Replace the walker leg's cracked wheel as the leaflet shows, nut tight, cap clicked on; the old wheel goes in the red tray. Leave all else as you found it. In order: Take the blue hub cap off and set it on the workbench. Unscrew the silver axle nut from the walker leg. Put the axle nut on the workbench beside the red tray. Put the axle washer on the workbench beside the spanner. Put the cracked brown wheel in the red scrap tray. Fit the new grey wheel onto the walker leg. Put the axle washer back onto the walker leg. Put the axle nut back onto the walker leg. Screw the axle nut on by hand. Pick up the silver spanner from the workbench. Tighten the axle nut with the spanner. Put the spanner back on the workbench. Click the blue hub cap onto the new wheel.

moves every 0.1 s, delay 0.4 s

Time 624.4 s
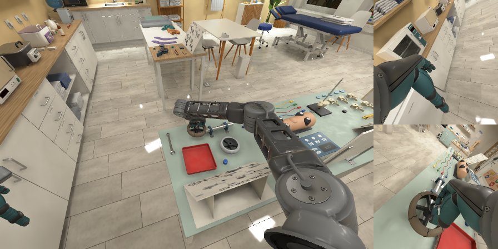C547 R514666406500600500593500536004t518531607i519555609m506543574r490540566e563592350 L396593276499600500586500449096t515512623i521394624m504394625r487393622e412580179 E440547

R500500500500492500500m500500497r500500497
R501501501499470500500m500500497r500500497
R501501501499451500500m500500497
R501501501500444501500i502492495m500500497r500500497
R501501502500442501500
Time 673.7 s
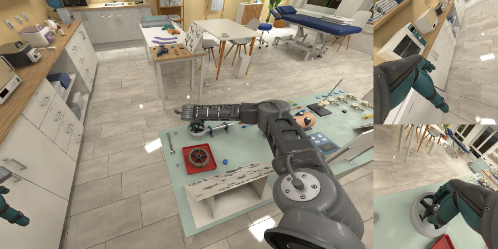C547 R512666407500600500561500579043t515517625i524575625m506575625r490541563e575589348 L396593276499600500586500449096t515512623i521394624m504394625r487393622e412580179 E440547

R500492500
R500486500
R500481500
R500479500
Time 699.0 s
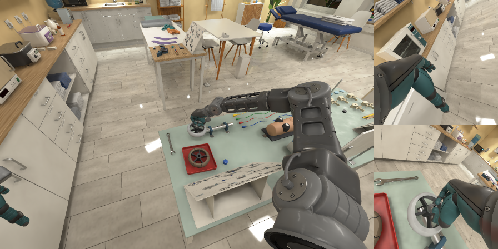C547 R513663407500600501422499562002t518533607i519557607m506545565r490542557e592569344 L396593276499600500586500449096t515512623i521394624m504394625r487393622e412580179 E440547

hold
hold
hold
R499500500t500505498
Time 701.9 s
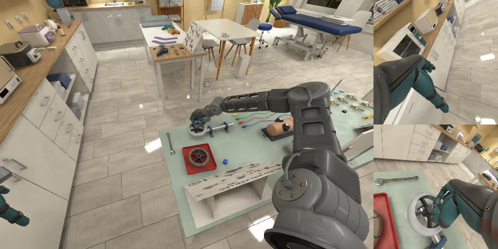C547 R513663407500600500422500562002t518534607i520557607m506545563r490543556e592569344 L396593276499600500586500449096t515512623i521394624m504394625r487393622e412580179 E440547

hold
R500501499
Ri500492497m500501500
R500501500
R500502500
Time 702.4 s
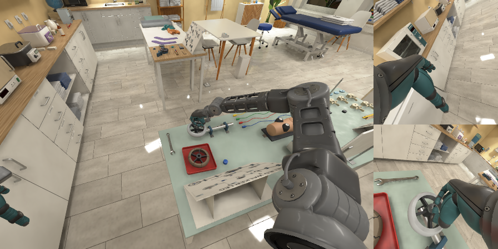C547 R513664407500600500422500562002t517534607i520557607m506545563r490543556e592570344 L396593276499600500586500449096t515512623i521394624m504394625r487393622e412580179 E440547

R500502500
R500502500
R500503500
Rt501510495i502490494
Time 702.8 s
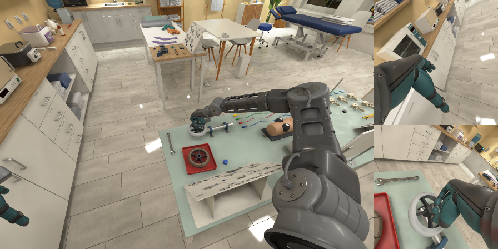C547 R513664407500600500422500562002t517534606i518557608m506545563r490543556e592570344 L396593276499600500586500449096t515512623i521394624m504394625r487393622e412580179 E440547

R500502499
hold
hold
hold
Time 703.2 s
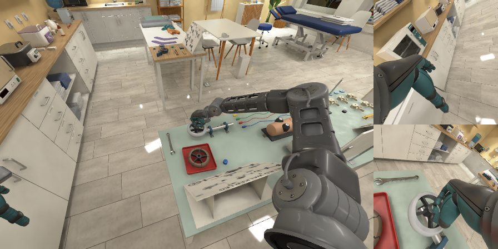C547 R513664407500600500422500562002t517534606i518557609m506545563r490543556e592570344 L396593276499600500586500449096t515512623i521394624m504394625r487393622e412580179 E440547

hold
R500501499
hold
R500500500
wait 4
Rt501509496
Rt501505498i501493496
R500501499t501504499i501494497
R500502499
Rr500500501
Rt501505498
R500502499t501507497i502493496
Rt501508496i502492495r500500499
Rt501509496i502491495
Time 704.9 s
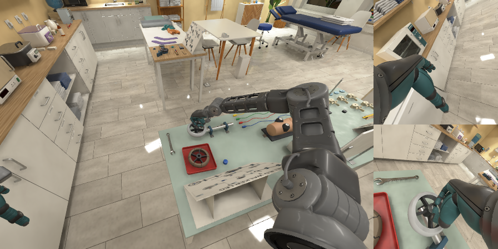C547 R513664407500600500422500562002t518534607i518557608m506545563r490543556e592570344 L396593276499600500586500449096t515512623i521394624m504394625r487393622e412580179 E440547

R500502499i501490494
Rt500510495
hold
R501501499t501510495
R500500499
hold
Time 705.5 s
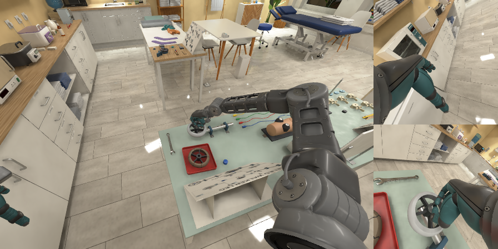C547 R513664407500600500422500562002t518534607i518557608m506545563r490543555e592570344 L396593276499600500586500449096t515512623i521394624m504394625r487393622e412580179 E440547

R499499499
R500498500
hold
R501500500
R500501500
R500502501
Rt501507496i502492495
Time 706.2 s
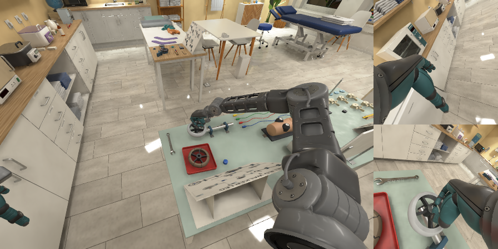C547 R513664407500600500422500562002t518534607i518557608m506545563r490543555e592570344 L396593276499600500586500449096t515512623i521394624m504394625r487393622e412580179 E440547

Rt501508496i502491495
Rt501509496
R501500500t500510495i501490494
hold
Ri502490494
R501501500
hold
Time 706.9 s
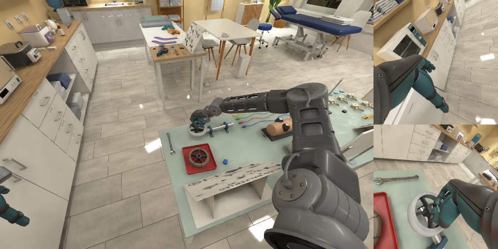C547 R513664408500600500422500562002t518534607i518557608m506545563r490543555e592570344 L396593276499600500586500449096t515512623i521394624m504394625r487393622e412580179 E440547

R501502500
R501502501
R502500500
R502500499
R501500498
hold
R500501499
R500502499
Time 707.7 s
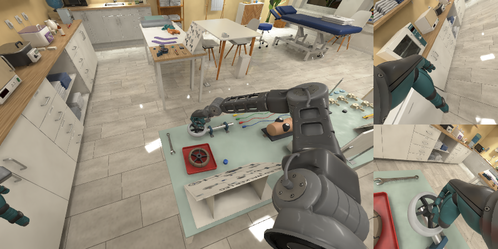C547 R513664408500600500422500562002t518534607i518557608m506545563r490543555e592570344 L396593276499600500586500449096t515512623i521394624m504394625r487393622e413580179 E440547

R500503499
R501503499
R501502498
R500501497
R501501498
